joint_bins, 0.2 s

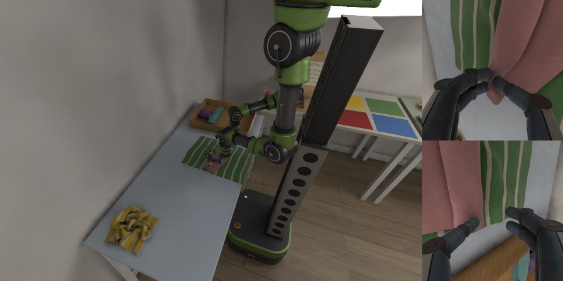R joints -30 -16 91 1 -78 30, 380 -94 870, 60 0 -80, 80 0 60, 37, tips 0 -28 145, 12 26 147, -12 26 147. L joints -31 -15 88 1 -74 31, 379 91 857, 62 0 -79, -79 0 -62, 1, tips 0 8 143, 12 -9 145, -12 -11 145. Torso joints 844. Base. Camera 74 888 1760, 27 -70 -66, -93 -36 0

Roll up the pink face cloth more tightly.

138 142 118 139 98 117 76 128 128 128 128 128 128 128 128 128 140 142 117 139 99 115 0 128 128 128 128 128 128 128 128 128 128 128 128 128
